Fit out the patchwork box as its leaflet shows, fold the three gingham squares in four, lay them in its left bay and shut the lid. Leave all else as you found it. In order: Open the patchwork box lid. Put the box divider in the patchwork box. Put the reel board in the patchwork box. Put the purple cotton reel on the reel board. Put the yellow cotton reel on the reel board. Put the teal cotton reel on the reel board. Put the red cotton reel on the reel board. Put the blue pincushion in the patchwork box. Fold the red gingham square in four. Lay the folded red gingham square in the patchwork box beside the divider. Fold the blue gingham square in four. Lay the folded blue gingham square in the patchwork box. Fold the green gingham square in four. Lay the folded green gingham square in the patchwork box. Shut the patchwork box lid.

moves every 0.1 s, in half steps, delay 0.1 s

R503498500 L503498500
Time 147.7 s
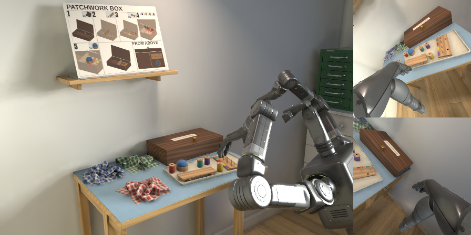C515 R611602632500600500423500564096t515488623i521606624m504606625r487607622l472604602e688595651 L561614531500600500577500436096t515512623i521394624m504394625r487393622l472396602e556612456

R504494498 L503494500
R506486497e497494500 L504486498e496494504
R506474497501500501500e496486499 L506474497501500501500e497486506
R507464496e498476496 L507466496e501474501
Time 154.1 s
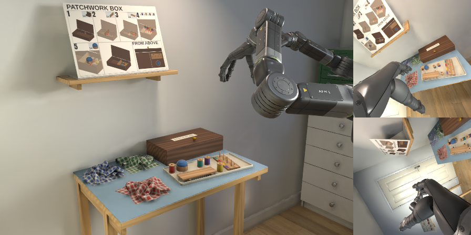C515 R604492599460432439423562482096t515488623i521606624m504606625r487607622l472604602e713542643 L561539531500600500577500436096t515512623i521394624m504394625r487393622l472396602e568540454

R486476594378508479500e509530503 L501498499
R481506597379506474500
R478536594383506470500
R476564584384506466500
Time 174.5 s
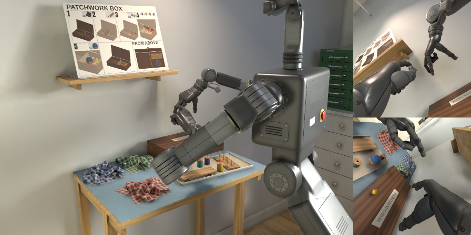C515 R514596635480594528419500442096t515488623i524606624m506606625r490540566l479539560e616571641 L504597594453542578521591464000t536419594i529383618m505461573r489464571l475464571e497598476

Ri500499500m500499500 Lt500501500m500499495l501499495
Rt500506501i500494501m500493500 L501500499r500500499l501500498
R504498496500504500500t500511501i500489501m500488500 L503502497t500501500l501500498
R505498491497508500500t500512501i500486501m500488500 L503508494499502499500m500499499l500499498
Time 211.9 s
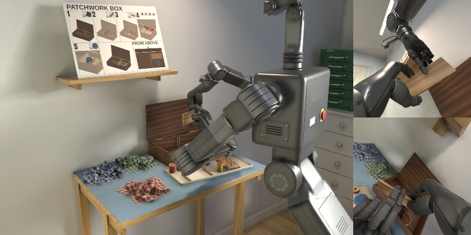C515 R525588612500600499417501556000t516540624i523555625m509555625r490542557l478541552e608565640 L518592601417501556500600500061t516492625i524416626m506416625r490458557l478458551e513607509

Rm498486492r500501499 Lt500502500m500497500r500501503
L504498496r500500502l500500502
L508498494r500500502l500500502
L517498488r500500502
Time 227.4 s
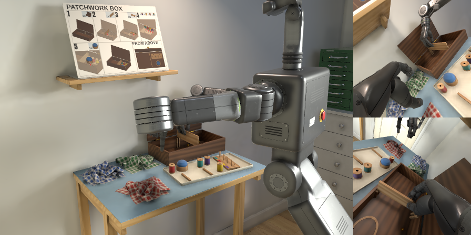C515 R513623638501600493420497440002t515539625i525555626m506555624r490543556l478542551e602578635 L485607559493594533518534408073t515498625i524410626m506409625r490460566l479461560e489549445

R503506500
R503504500
R503502500
hold
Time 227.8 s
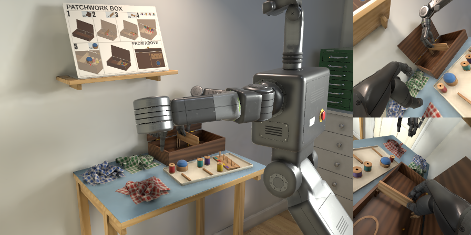C515 R513624638501600493420497440002t515539625i525555626m506555624r490543556l478542551e602579634 L485607559493594533518534408073t515498625i524410626m506409625r490460566l479461560e489549445

R503500500
hold
hold
R501500499
R501502499t505513496i497492497m499495499
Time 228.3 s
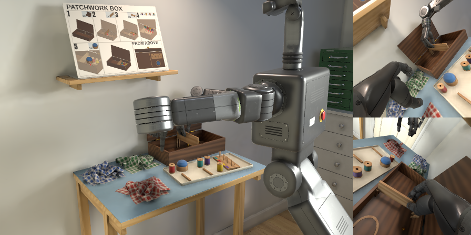C515 R513625638501600493420497440002t515539625i525555626m506555624r490543556l478542551e602579634 L485607559493594533518534408073t515498625i524410626m506409625r490460566l479461560e489549445

R503504500
R503506500
R501508501
R500506500
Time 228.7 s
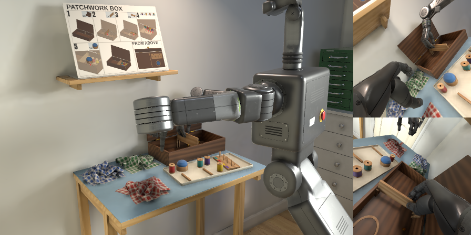C515 R513626638501600493420497440002t516539625i524555626m505555625r490543556l478542551e602579634 L485607559493594533518534408073t515498625i524410626m506409625r490460566l479461560e489549445

R501504499
R503504500
R503502500
hold
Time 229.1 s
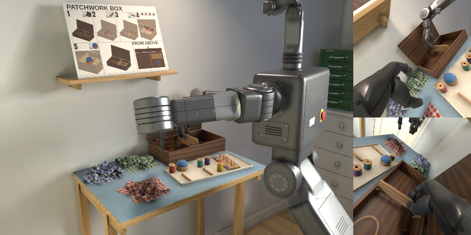C515 R513628638501600493420497440002t516539625i524555626m505555626r490543556l478542551e602580633 L485607559493594533518534408073t515498625i524410626m506409625r490460566l479461560e489549445

hold
R503500500
R503502500
R503506500
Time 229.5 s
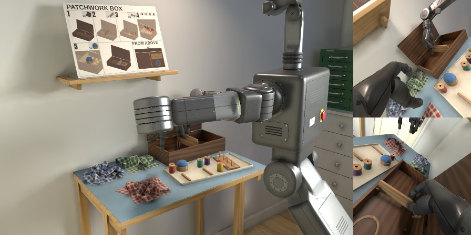C515 R513628638501600493420497440002t516539625i524555626m505555626r490543556l478542551e602580633 L485607559493594533518534408073t515498625i524410626m506409625r490460566l479461560e489549445

R501508499t503513495m500496497
R501508499
R503508500
R503510500
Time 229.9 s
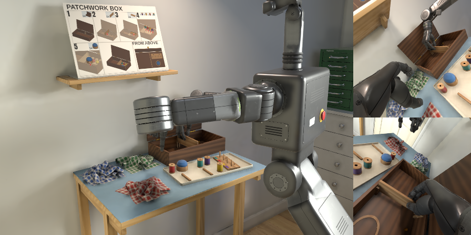C515 R513630638501600493420497440002t516539625i524555626m506555625r490543556l478542551e602581633 L485607559493594533518534408073t515498625i524410626m506409625r490460566l479461560e489549445

R503508500
R501506499
R501504499
hold
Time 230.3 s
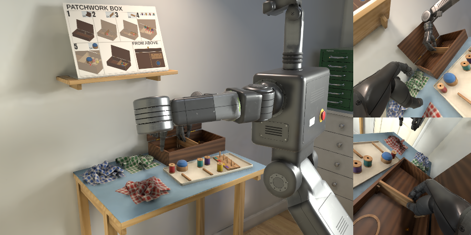C515 R513632638501600493420497440002t516539624i524555626m506555625r490543556l478542551e602582632 L485607559493594533518534408073t515498625i524410626m506409625r490460566l479461560e489549445

R503498500
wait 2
R503500500
R503504500t502512496
R503506500
